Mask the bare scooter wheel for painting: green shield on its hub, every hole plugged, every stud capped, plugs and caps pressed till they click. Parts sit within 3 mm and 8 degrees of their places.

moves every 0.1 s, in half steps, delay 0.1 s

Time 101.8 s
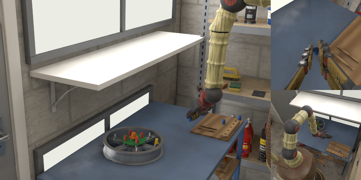C519 R569681678478567571596500529013e598530620

R403488456498484502500
R403488458498484502500
R403486458500486500500
R403488458500486500500
R403490458500486502500
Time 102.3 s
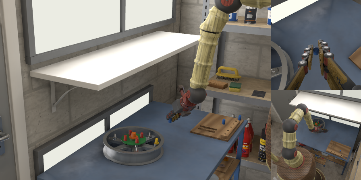C519 R546679668470567568592500540013e591530612

R405490458498488502500
R403490460498488500500
R403492458498488500500
R405492458500488502500
R405492458500490502500
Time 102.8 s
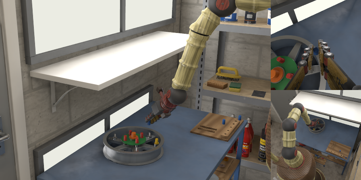C519 R519677657463568564587500550013e584533603

R403494460500490500500
R403496460498490500500
R407498460498492502500
R418502465498492502500
R432506469
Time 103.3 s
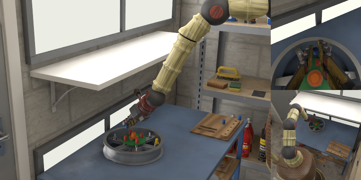C519 R490678644458568561582500557013e575542594

R456510481500496502500
R477512488
R494506497
R502498500500498500500
hold
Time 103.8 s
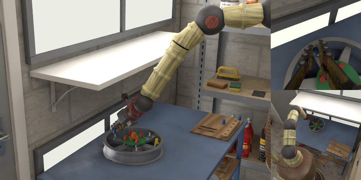C519 R481681640456567560581500559013e573547592

hold
hold
hold
R504498504
R505496506
R505496506
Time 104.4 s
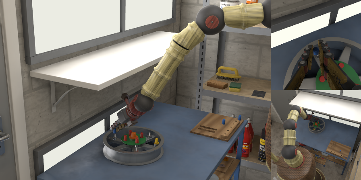C519 R481681640456567559580500560013e573547592

hold
hold
hold
R504502504
R507508507
R507512507
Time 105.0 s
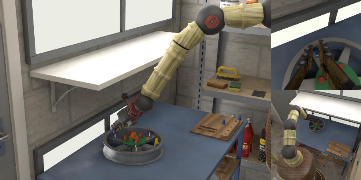C519 R481681641456567559580500559013e573548593

R504512504
R504516500
R506526499
R508530499
R510526499
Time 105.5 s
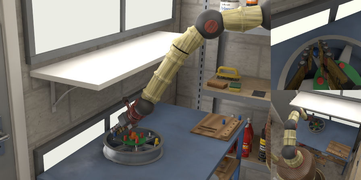C519 R481687642456567559580500560013e572553593

R514526498
R516532500
R516536500
R516536500
hold
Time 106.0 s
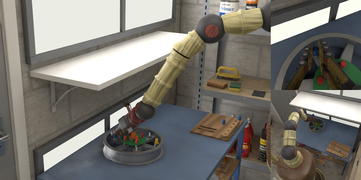C519 R482688642455565561580500560014e572556593

hold
R512520501
R508510503
R506500503
R504492504
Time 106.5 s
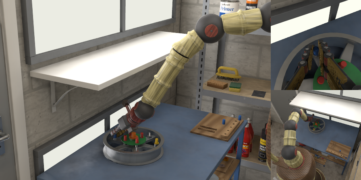C519 R482688642456567560580499560013e572556593

R504490504
hold
hold
R504490504498500502510
R504490504498500502509
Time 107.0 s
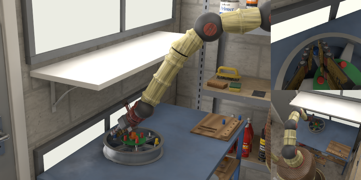C519 R482688642456568559580499560013e572554593

hold
R504490504500502502500
hold
hold
hold
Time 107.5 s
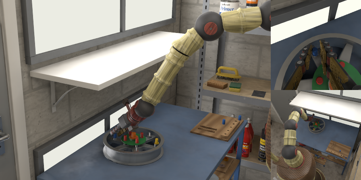C519 R482687642456567559581500559022e573553594

R502496500
hold
hold
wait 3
R508478503
R521460508500500500506
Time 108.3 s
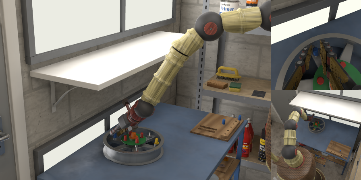C519 R482687642456567559581500559022e573552594

R551456523500502500500
R584468537498504498500
R601480545498504498500
R604486549498504498500
R606494549500506496500
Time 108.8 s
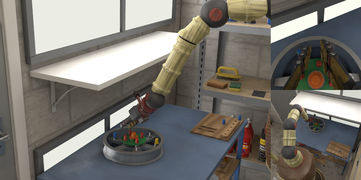C519 R499679649457568559582501558028e580538600

R604496547500508498500
R604498547498508498500
R606498547498508498500
R606496549498510498500
R608500547500510498500
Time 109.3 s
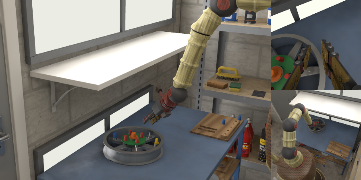C519 R524679660461570560584500554028e588532608

R606500547500510498500
R606502547498512498500
R604500549498512498500
R606502547498512498500
R606504547500514498500
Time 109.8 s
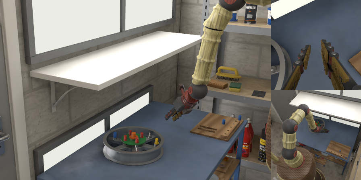C519 R554680674469572562589500545028e600527620

R604504547500516498500
R605506545498516498500
R604504547498516498500
R605506545498516498500
R605506545498518498500
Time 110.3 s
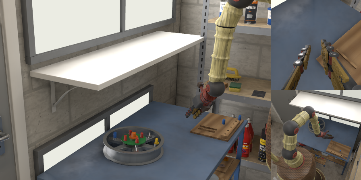C519 R581681686478573564595500532028e612527633

R605506545500518500500
R603508545500518500500
R605512543498520498500
R601510543498520498500
R593512538498518498500
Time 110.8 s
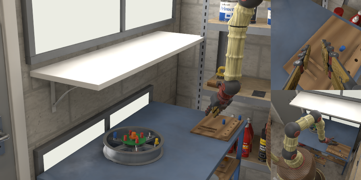C519 R609685698489575565599501516028e626528645

R578514532500516498500
R557514522500512500500
R536512512500508500500
R515506504
hold
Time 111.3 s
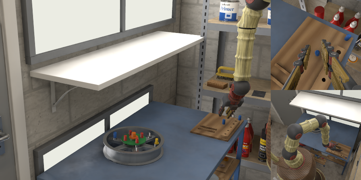C519 R624689705496576565600501506028e633532652

hold
R502496498
R502498498
R500506498
R498516496
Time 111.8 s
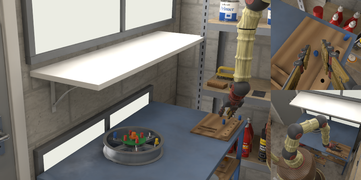C519 R624689705496576565600501506028e632533652

R500524496
R500524498502500500500
R502518498
R500508500500500500480
R502502498
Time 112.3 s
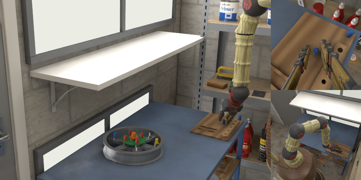C519 R624695705496575566600500506028e631538653

R502500498
hold
hold
hold
hold
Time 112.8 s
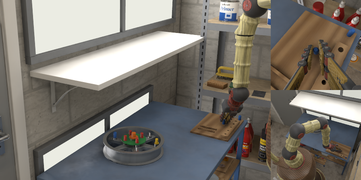C519 R624696705496576565600500506014e631539653

hold
hold
R499494494
Re480502518
hold
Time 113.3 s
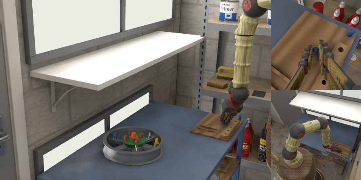C519 R624696705496576565600500506014e630539654

Re486506518
hold
R502494496
R493478493500498500500
R482462486500496500500
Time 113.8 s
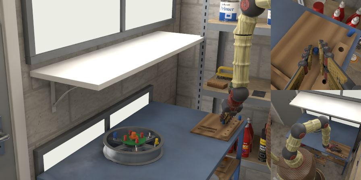C519 R624696705496576565600500506014e629539655

R455452473500492500500
R429454457500488500500
R414460449502486500500
R408466446500484500500
R406470446500484500500
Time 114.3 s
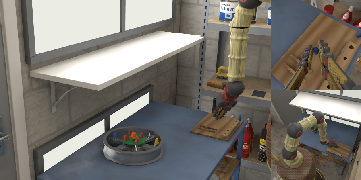C519 R608685695490575565599500515014e619527642

R404474446500484502500
R405480442500484502500
R405480444498486500500
R405480444498486500500
R403484444500486502500
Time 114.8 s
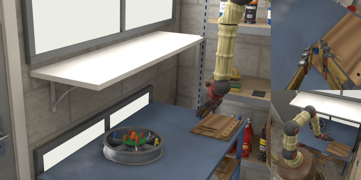C519 R585680683483575564596499527014e608524630

R405486444500486502500
R405486444498488500500
R403488444498490500500
R404488446500490502500
R408492446500490502500
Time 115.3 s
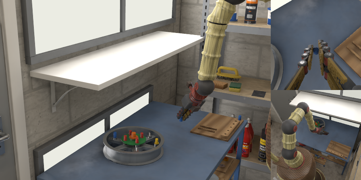C519 R556677666476575561593499538014e596522613

R406492446498490502500
R408496446498492500500
R408496448500494500500
R418500453500494500500
R431504459
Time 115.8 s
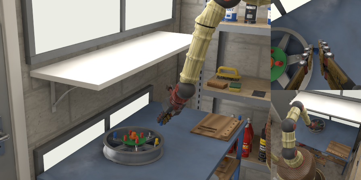C519 R531676652472575560590499544014e586526601

R455510473498496502500
R476514486
R493510495
hold
hold
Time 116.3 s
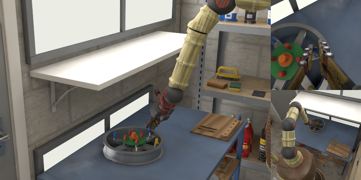C519 R521680647470575559589500546014e583530599

R502496502
R502498502
R504506502
R506512501
R506514501
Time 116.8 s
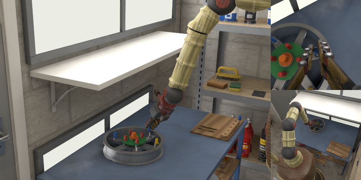C519 R521680647470575558589500546014e583530599

R504514502
R502518502
R502522500
R506526499
R510524497
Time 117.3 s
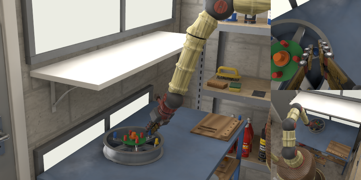C519 R522686647470575558589500546014e581535599

R512526497
R514532497
R514530497
R514528497
hold
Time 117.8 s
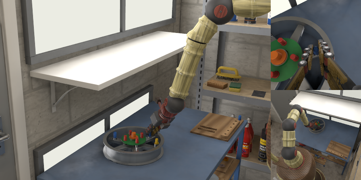C519 R522688647469574560589500546013e580539598

hold
R510518499
R506508499
R504500502
R502492502
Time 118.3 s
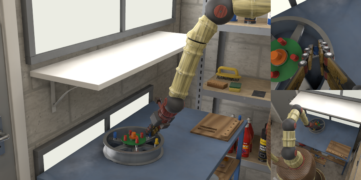C519 R522688647470575559589499546013e581538599

R502490502
hold
hold
R502490500500500502510
R502490500500500502509
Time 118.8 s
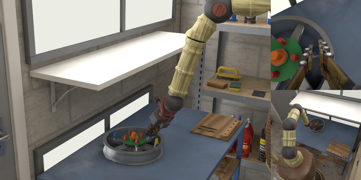C519 R522688647470575559589499546013e581537599

hold
hold
hold
hold
R504500502
hold
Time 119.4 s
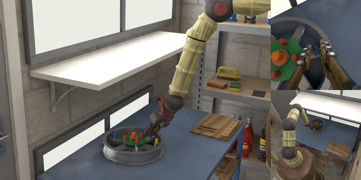C519 R522687647470575559589500546022e581537599

hold
hold
hold
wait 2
R504498504
hold
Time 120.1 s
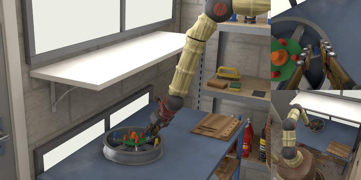C519 R522688647470575559589500546022e581537599

hold
hold
R506474503
R515456506500500500506
R543456526500502500500
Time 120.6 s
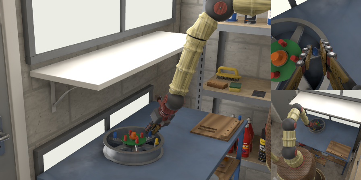C519 R522685647470575559589500546022e582536599

R581474545500504500500
R599486558500506500500
R601492559500508500500
R601494559500508500500
R603496559500508500500
